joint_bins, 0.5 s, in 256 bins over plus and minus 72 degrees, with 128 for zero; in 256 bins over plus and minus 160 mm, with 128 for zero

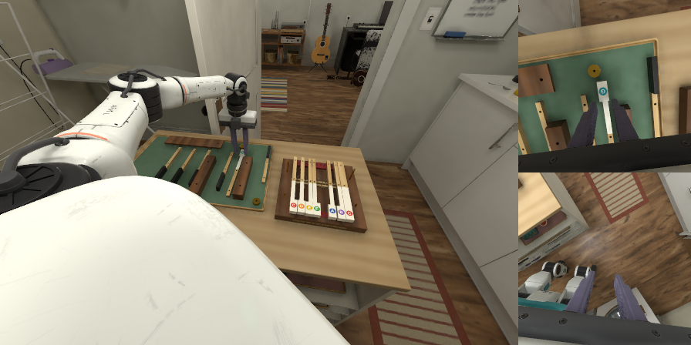R joints 86 70 -56 130 -70 114 -116, 310 -290 1075, 0 0 -100, -1 -100 -1, 40. L joints 84 66 -96 57 -86 79 31, 484 576 870, 0 -1 -100, 63 -78 0, 30. Torso joints 376. Base. Head 48 44. Camera 124 61 1349, 48 53 -70, 75 -67 0

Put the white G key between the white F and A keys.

130 129 125 128 128 127 127 79 127 126 119 125 134 120 127 60 129 128 128 128 128 128
